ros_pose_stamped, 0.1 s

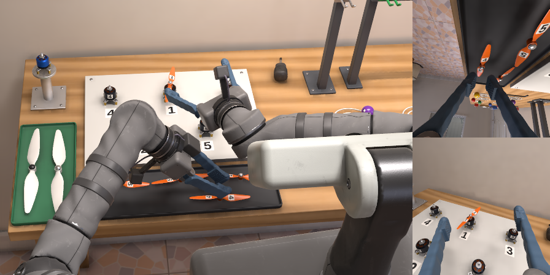R 767 4 134, 95 19 -26, 26 -93 26, 124. L 543 -2 48, -7 -68 -73, 99 -11 1, 20. Camera -324 252 1096, 68 -17 -71, -20 -98 4
right_pose: {position: {x: 0.7674, y: 0.0038, z: 0.1340}, orientation: {x: 0.771, y: 0.186, z: 0.608, w: 0.024}}
right_gripper: {position: 0.1240}
left_pose: {position: {x: 0.5426, y: -0.0021, z: 0.0475}, orientation: {x: 0.695, y: 0.618, z: -0.271, w: 0.247}}
left_gripper: {position: 0.0197}

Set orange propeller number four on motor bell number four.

right_pose: {position: {x: 0.7670, y: 0.0041, z: 0.1340}, orientation: {x: 0.771, y: 0.185, z: 0.609, w: 0.024}}
left_pose: {position: {x: 0.5413, y: -0.0029, z: 0.0467}, orientation: {x: 0.696, y: 0.613, z: -0.281, w: 0.247}}
